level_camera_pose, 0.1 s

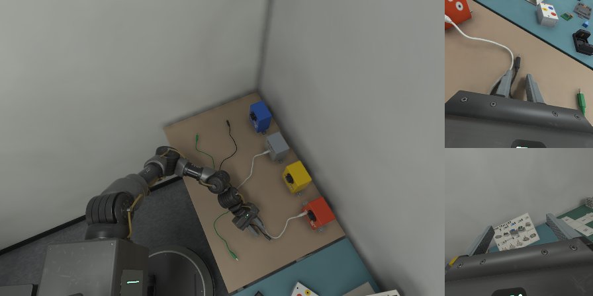R 114 692 -517, 98 7 20, 19 13 -97, 110. L 120 1181 168, 60 59 -54, -67 0 -74, 28. Base. Camera 1200, -3 90 43, 100 3 0
R528673121598507520519513403110 L530795292560559446433500426028 B500500500

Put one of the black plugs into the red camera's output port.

L532796292560559446433500426028
